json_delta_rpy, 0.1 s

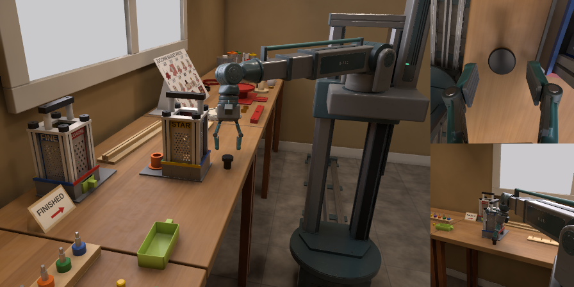R 523 -453 77, 25 7 -97, 25 -97 0, 56. Base. Camera 1564 -240 508, -90 -22 -37, -24 97 2

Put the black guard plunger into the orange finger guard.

{"arm": {"position": {"x": 2.6, "y": 0.8, "z": -9.0}}}
